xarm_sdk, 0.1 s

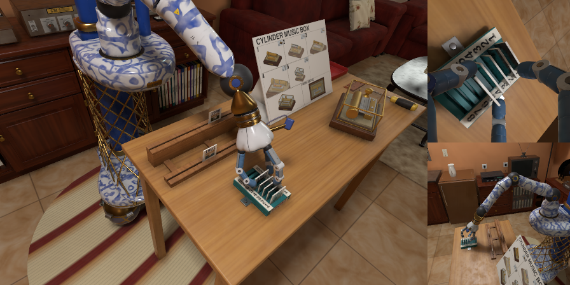R 753 70 69, 54 7 -84, 43 -88 20, 54, tips 0 -36 146, 28 16 146, -31 18 146. Base. Camera 977 -314 555, -56 49 -67, 61 79 7
arm.set_servo_cartesian([753.4, 69.8, 69.4, 166.7, -30.5, 32.8])
arm.set_gripper_position(321)
arm.move_thumb(0.0, -35.9, 146.2)
arm.move_index(28.3, 16.0, 145.6)
arm.move_middle(-31.2, 18.0, 146.3)
base.move(0.0, 0.0, 0.0)

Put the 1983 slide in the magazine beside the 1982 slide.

arm.set_servo_cartesian([753.0, 72.4, 64.4, 164.1, -29.2, 34.1])
arm.set_gripper_position(230)
arm.move_thumb(0.0, -32.7, 145.6)
arm.move_index(28.3, 16.5, 145.6)
arm.move_middle(-28.1, 14.3, 145.3)
